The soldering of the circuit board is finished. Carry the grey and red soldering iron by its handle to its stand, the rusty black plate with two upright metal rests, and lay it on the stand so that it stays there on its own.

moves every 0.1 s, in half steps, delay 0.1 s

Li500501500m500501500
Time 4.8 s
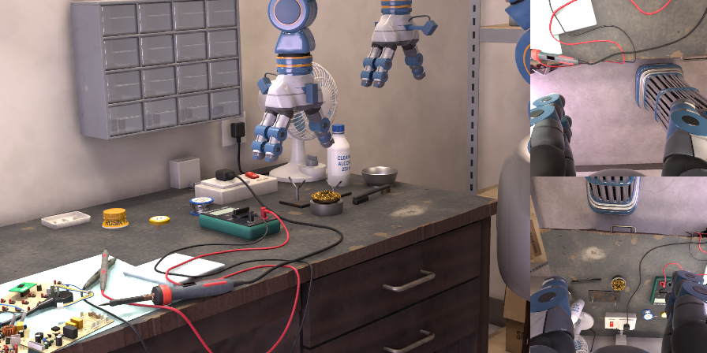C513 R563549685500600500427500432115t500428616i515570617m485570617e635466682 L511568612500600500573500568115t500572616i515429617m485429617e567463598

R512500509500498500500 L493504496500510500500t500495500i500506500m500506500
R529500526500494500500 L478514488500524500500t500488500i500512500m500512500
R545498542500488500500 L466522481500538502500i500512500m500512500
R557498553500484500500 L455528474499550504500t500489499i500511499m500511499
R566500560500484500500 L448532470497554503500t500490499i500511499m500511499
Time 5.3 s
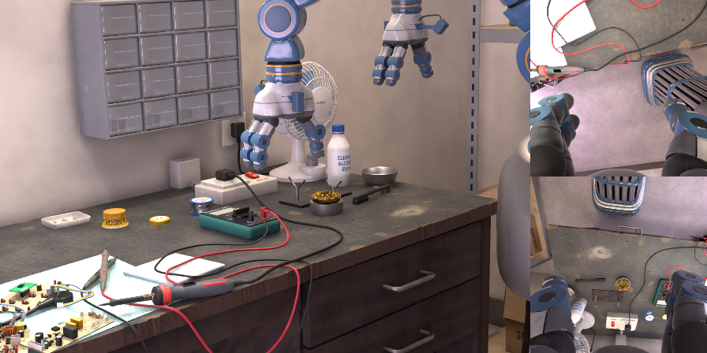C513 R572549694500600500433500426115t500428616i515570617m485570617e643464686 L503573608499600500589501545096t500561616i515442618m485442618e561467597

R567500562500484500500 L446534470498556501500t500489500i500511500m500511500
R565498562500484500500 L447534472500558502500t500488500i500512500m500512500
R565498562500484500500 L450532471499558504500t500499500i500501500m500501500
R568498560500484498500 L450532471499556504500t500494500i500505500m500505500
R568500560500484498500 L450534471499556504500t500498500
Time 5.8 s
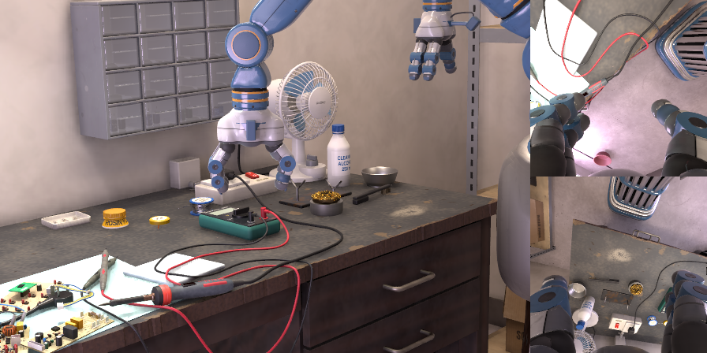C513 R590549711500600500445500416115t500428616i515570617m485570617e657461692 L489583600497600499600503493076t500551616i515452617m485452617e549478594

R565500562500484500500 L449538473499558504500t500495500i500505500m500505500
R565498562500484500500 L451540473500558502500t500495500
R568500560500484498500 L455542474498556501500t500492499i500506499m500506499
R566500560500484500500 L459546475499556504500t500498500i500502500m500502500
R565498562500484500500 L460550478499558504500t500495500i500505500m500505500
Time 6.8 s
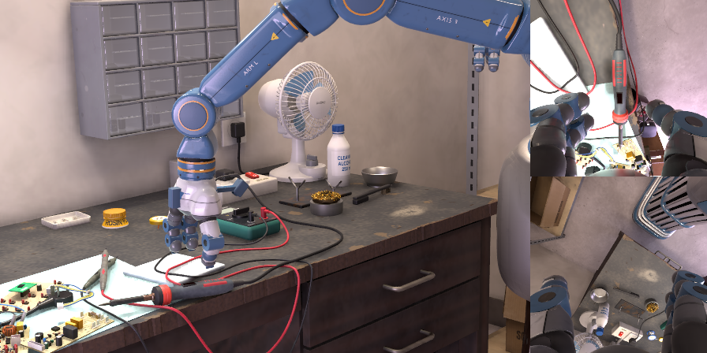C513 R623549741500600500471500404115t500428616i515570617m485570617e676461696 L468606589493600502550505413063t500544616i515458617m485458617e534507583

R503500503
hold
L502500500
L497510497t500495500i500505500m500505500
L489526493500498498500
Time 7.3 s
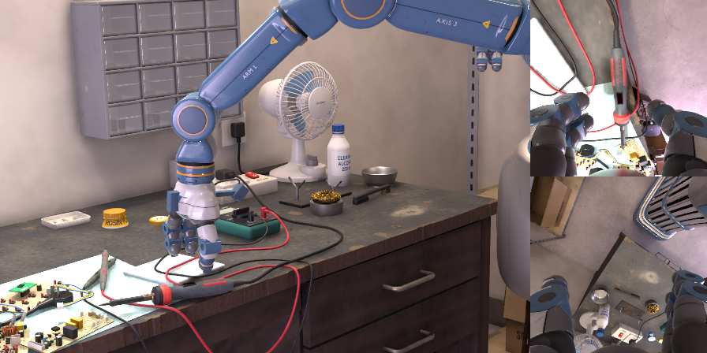C513 R623549742500600500471500404115t500428616i515570617m485570617e676461697 L467607589493600502549505413063t500543616i515458617m485458617e534508583

L487540493
L487548493500496500500t500495500i500505500m500505500
L491546494t500495500i500505500m500505500
L497536497t500495500i500505500m500505500
L498524501502500500500t500495500i500505500m500505500
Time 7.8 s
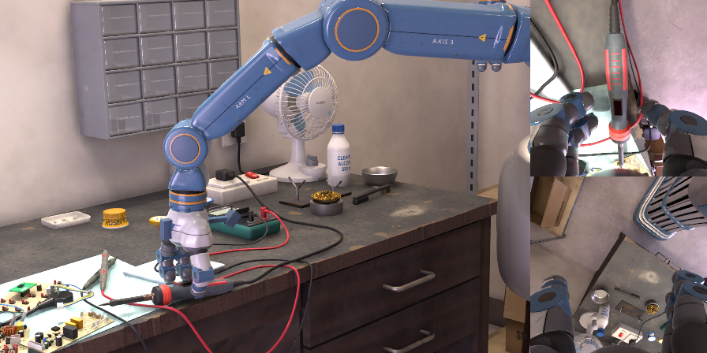C513 R623549742500600500471500404115t500428616i515570617m485570617e676461697 L464619587494600502551505414048t500536616i515465617m485465617e531520584

L500516502t500495500i500505500m500505500
L500508500500500500500t500495500i500505500m500505500
Lt500495500i500505500m500505500
Lt500495500i500505500m500505500
Lt500495500i500505500m500505500
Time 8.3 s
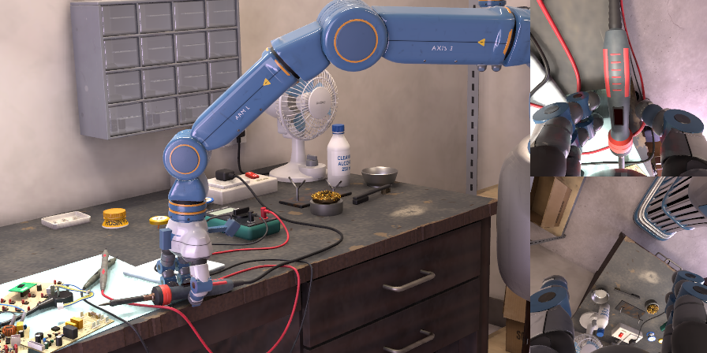C513 R623549742500600500471500404115t500428616i515570617m485570617e676461697 L464621588494600503551505414036t500530616i515471617m485471617e531523584

Lt500495500i500505500m500505500
Lt500495500i500505500m500505500
Lt500495500i500505500m500505500
Lt500495500i500505500m500505500
Lt500495500i500505500m500505500
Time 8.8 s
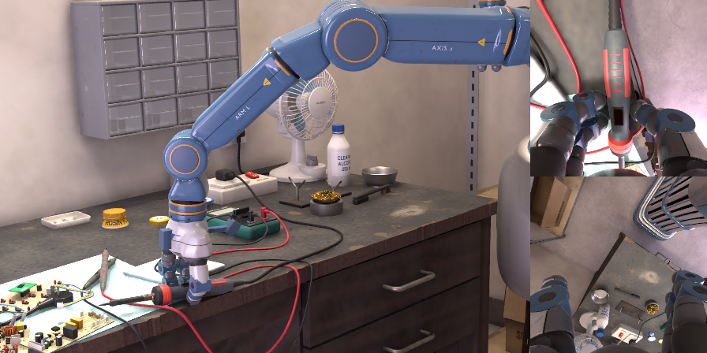C513 R623549742500600500471500404115t500428616i515570617m485570617e676461697 L464621588494600503551505414023t500523616i515477617m485477617e531523584

Lt500495500i500505500m500505500
Lt500501500i500501500m500505500
Lt500496498i500504498m500503498
Lt500489493i500509495m500508495
Lt500483489i500513492m500512492
Lt500483490i500513493m500512493
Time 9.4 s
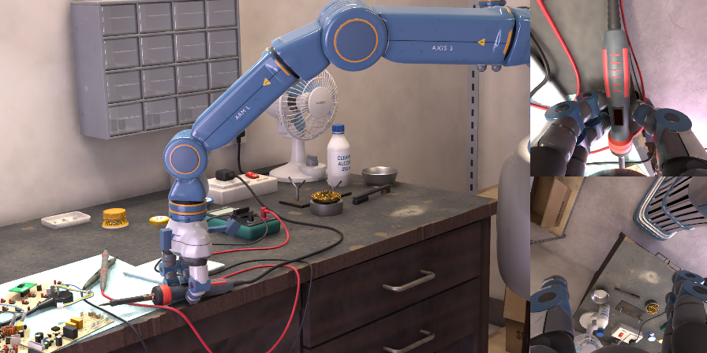C513 R623549742500600500471500404115t500428616i515570617m485570617e676461697 L464621588494600503551505414018t500521615i515480617m485481617e531523584

Lm500512493
hold
hold
L500476500
L502450500
L505422505
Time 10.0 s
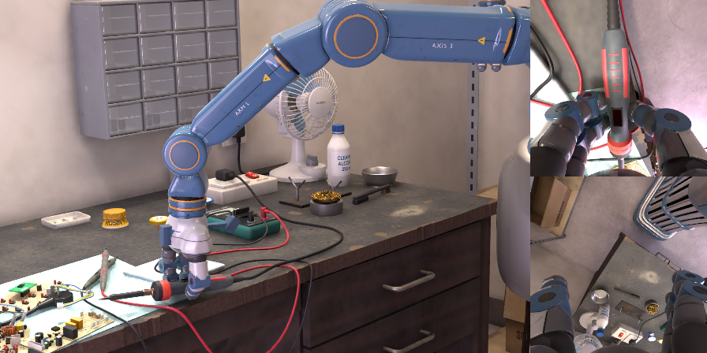C513 R623549742500600500471500404115t500428616i515570617m485570617e676461697 L464616588494600503551505414017t500520615i515480617m485481617e532518583

L511406515
L522410534502500500500
L536428552503498503500
L549454570505498503500
L556476580507496504500
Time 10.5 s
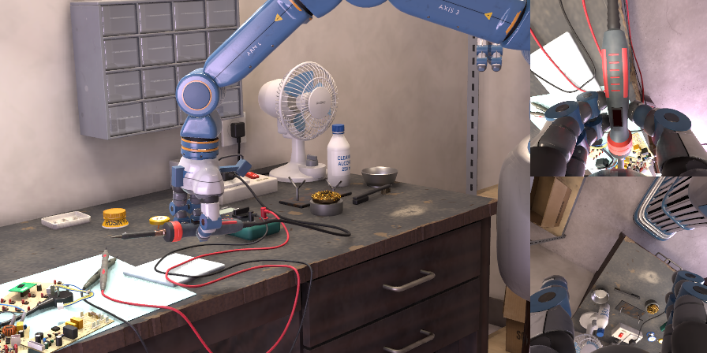C513 R623549742500600500471500404115t500428616i515570617m485570617e676461697 L472596599491600505551509415017t500520615i515480617m485481617e538496586

L559490585509496506500
L559496587509496506500
L561496587509496506500
L561496585509496506500
L559498585509498506500
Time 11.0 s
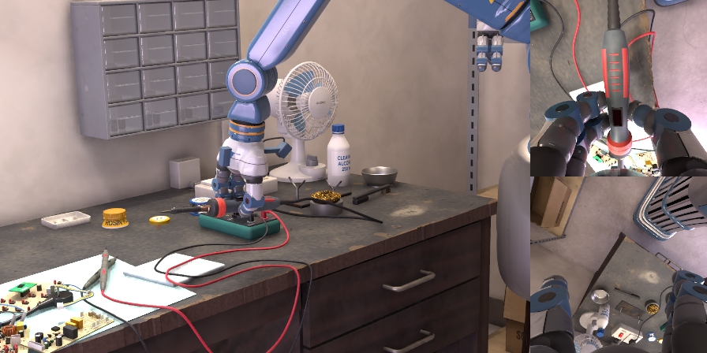C513 R623549742500600500471500404115t500428616i515570617m485570617e676461697 L489594623485598512554519418017t500520615i515480617m485481617e545484595

L559498587509498506500
L559498587509496506500
L559498587509496506500
L559498587509496506500
L556498588509496506500
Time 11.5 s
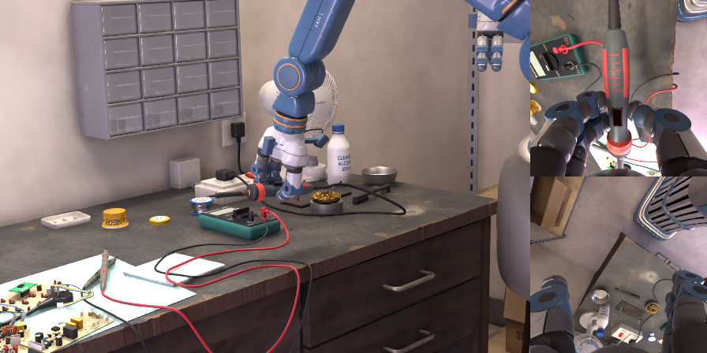C513 R623549742500600500471500404115t500428616i515570617m485570617e676461697 L505594647478595520555529422017t500520615i515480617m485480617e552478611

L554498590509496506500
L549498593508496508500
L544500596506496508500
L540500596507496506500
L533500599509496506500
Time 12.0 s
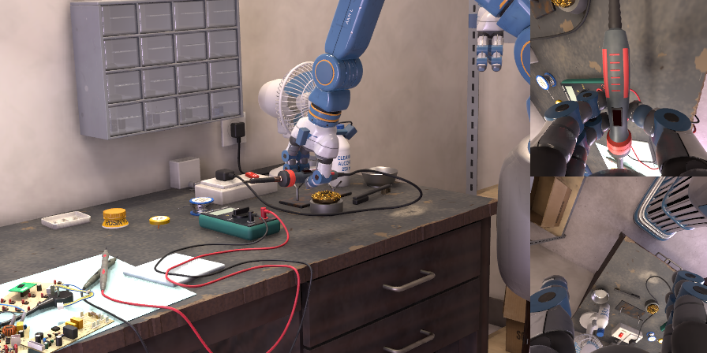C513 R623549742500600500471500404115t500428616i515570617m485570617e676461697 L518594673471592526556538426017t500520615i516480617m485480617e564478633

L529500598508496508500
L524500601508496508500
L518500603508496508500
L511502604508496508500
L507502605509496506500
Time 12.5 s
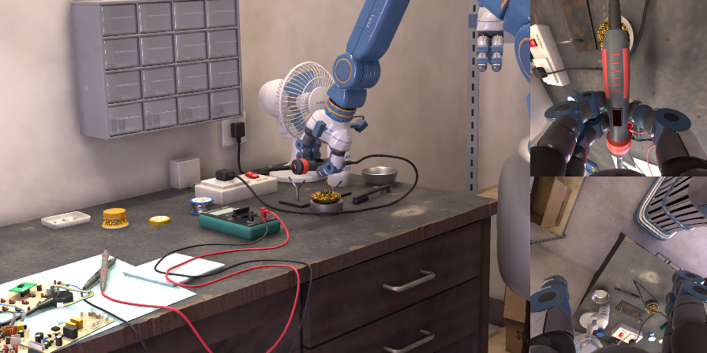C513 R623549742500600500471500404115t500428616i515570617m485570617e676461697 L524595702464588532555548432017t500520615i516480617m485480617e577486652

L499502603508496508500
L493504601505498512500
L491510603494498517500
L491514601482500524500
L494520591479500526500
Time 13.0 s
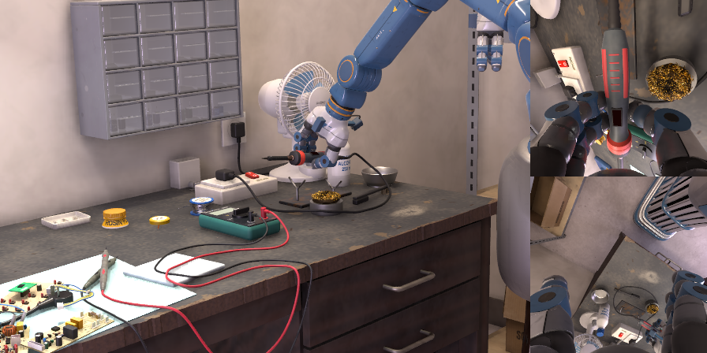C513 R623549742500600500471500404115t500428616i515570617m485570617e676461697 L522597730452583528550552431017t500520615i515480617m485480617e591507669

L496526575480500522500
L495528554485500517500t500486492i499514493m499513493
L495526536490500514500
L500514518
hold
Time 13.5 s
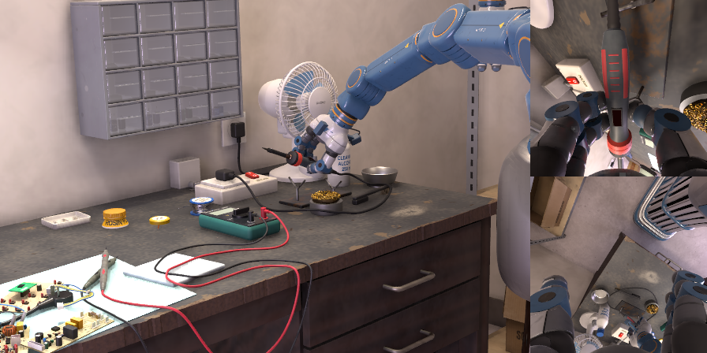C513 R623549742500600500471500404115t500428616i515570617m485570617e676461697 L522604744441578518543550425017t500520615i515480617m485480617e592533673

hold
hold
hold
hold
L509508506
L517518515502500499500
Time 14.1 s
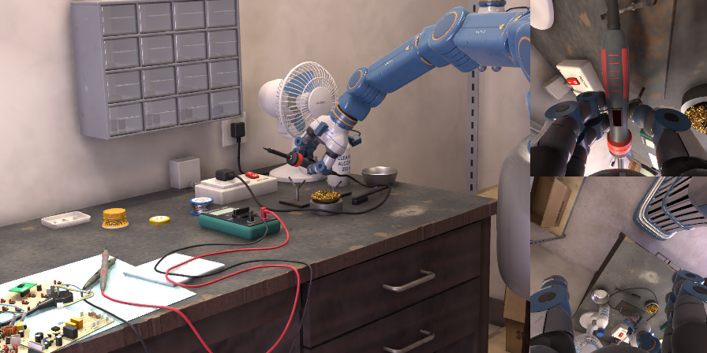C513 R623549742500600500471500404115t500428616i515570617m485570617e676461697 L522604744440578518543550425017t500520615i515480617m485480617e592534673

L518524517509500490500
L518528517515500483500
L514532512517502480500
L509534506517502480500
L503526503514500485500
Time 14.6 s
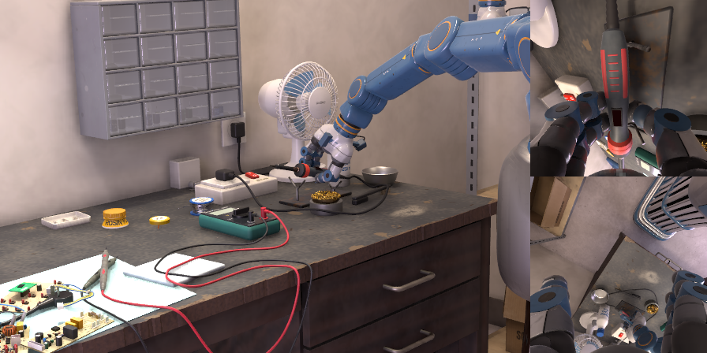C513 R623549742500600500471500404115t500428616i515570617m485570617e676461697 L526612748451583528549552430017t500520615i515480617m484481617e588537672

L500520500508500492500
L502512499503500497500
L502506499500500498500
L500502500
hold
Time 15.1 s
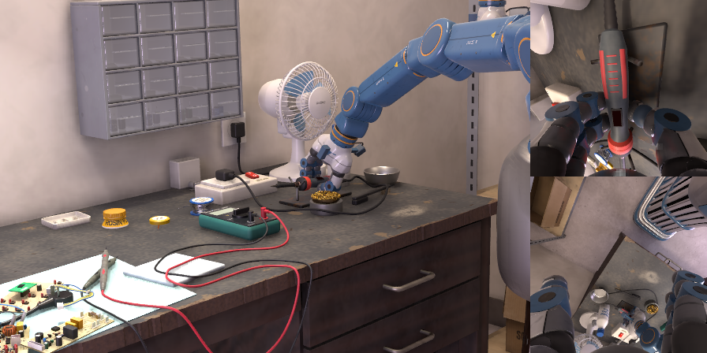C513 R623549742500600500471500404115t500428616i515570617m485570617e676461697 L527616749457584532553553433017t500520615i515480617m484481617e586538671

hold
Lt500489494i500511494m501510495
Lt500496498i500504498m500503498
Lt500501500i500499500m500499500
Lt500501500i500499500m500499500
Lt500502500i500499500m500498500
Lt500502500i500498500m500498500
Lt500504500i500497500m500497500
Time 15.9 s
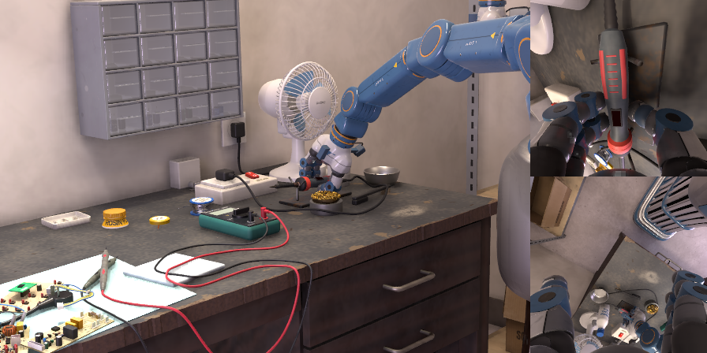C513 R623549742500600500471500404115t500428616i515570617m485570617e676461697 L527616749457584532553552433022t500522615i515477617m484478617e586538671

hold
Lt500502500
hold
Lt500501500
Lm500499500
Lt500502501
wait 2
L508482494t500506500i500494500m500494500
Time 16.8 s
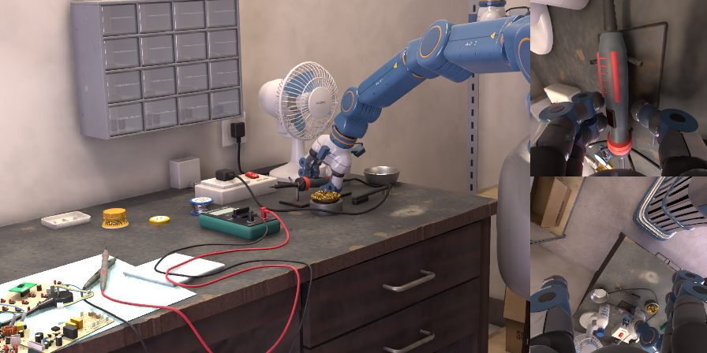C513 R623549742500600500471500404115t500428616i515570617m485570617e676461697 L527616749456584532553552433029t500527616i515475617m484475617e586538671

L518462486t500511500i500488500m500488500
L528440480t500514500i500486500m500486500
L532424477
L532416477
L531418477t500503500
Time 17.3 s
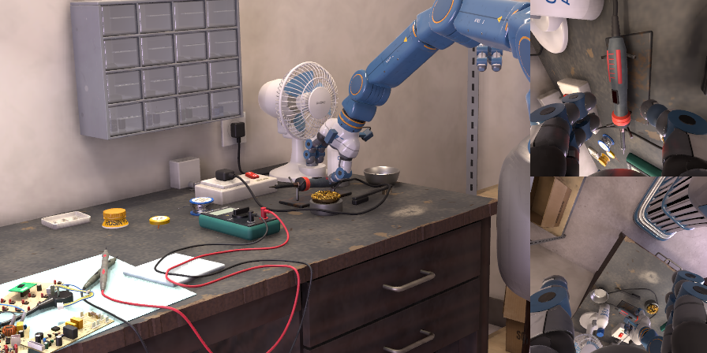C513 R623549742500600500471500404115t500428616i515570617m485570617e676461697 L533602744456584532552553433054t500539616i515463617m484463617e595514672

L523428481
L516444487
L508470494
hold
hold
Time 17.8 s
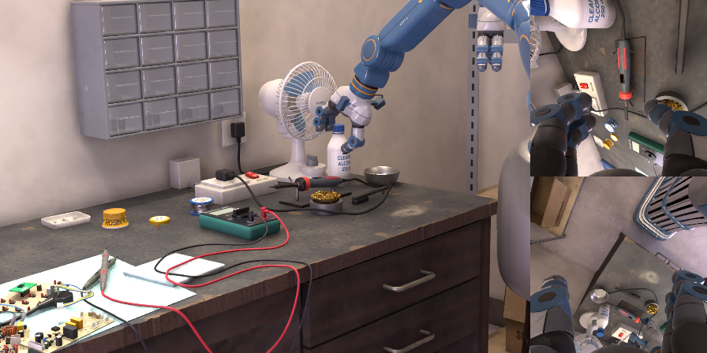C513 R623549742500600500471500404115t500428616i515570617m485570617e676461697 L537588741457584532553553433058t500541616i515461617m484461617e599502669

hold
hold
hold
hold
hold
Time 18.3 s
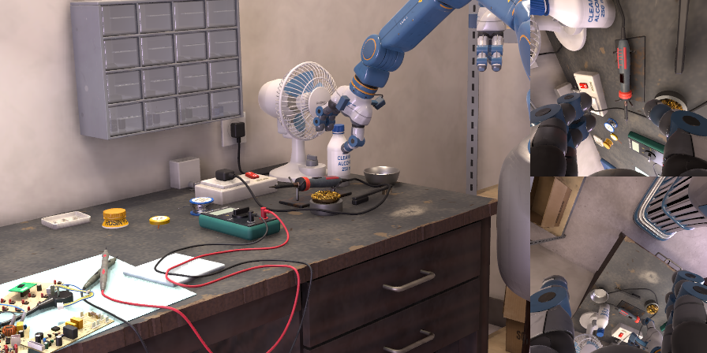C513 R623549742500600500471500404115t500428616i515570617m485570617e676461697 L537588741457584532553552433058t500541616i515461617m484461617e599502669

hold
hold
hold
hold
hold
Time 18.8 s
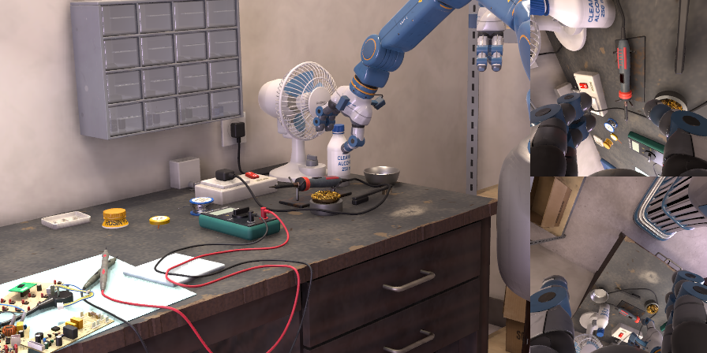C513 R623549742500600500471500404115t500428616i515570617m485570617e676461697 L537588741457584532553552433058t500541616i515461617m484461617e599502669

done
